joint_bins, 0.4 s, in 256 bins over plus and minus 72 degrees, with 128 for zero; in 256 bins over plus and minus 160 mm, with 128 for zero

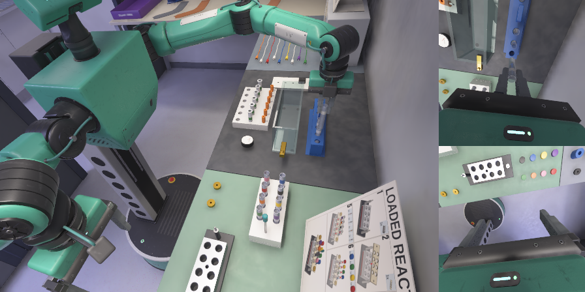R joints 11 95 18 119 -70 112 -147, 381 -479 321, 0 0 -100, 0 -100 0, 110. L joints 99 15 -94 58 -82 93 -48, 746 99 210, 0 0 -100, 100 0 0, 15. Torso joints 630. Base. Camera 680 -546 748, -30 61 -74, 95 28 -15

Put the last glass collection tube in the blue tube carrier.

128 128 128 128 128 128 128 255 127 128 128 128 128 127 128 26 128 128 128 128
